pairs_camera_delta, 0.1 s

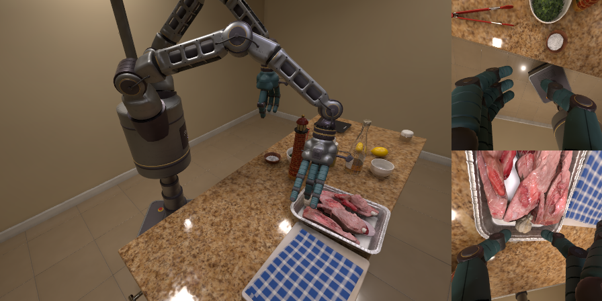R 371 169 952, -9 95 31, -51 22 -83, 77, tips 0 -56 233, 37 164 207, 0 50 236, -37 164 207. L 244 -241 1305, 6 84 54, -50 49 -71, 70, tips 0 51 232, 37 -47 234, 0 -47 234, -37 -47 234. Camera 1679, -6 -84 -53

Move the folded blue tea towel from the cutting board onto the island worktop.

R: position x=-2 y=-19 z=-10 rotation rx=+1.5 ry=+0.9 rz=+0.0 grip=-11 thumb thumb_x=+0 thumb_y=+7 thumb_z=-1 index index_x=+0 index_y=+0 index_z=+0 middle middle_x=+0 middle_y=-4 middle_z=-1 ring ring_x=+0 ring_y=+0 ring_z=+0 | L: position x=+0 y=+0 z=+0 rotation rx=-0.1 ry=+0.1 rz=-0.1 grip=+1 thumb thumb_x=+0 thumb_y=+0 thumb_z=+0 index index_x=+0 index_y=+0 index_z=+0 middle middle_x=+0 middle_y=+0 middle_z=+0 ring ring_x=+0 ring_y=+0 ring_z=+0
